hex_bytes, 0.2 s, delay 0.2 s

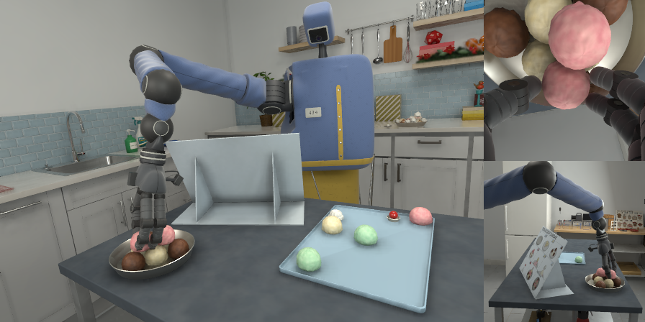R -270 297 646, -24 96 -17, 58 0 -81, 49, tips 0 -36 176, 15 36 178, -15 35 178. Camera 371, -2 20 98, 100 9 0

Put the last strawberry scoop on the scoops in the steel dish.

83686E6F2800800800AE1800800800800800800800800800
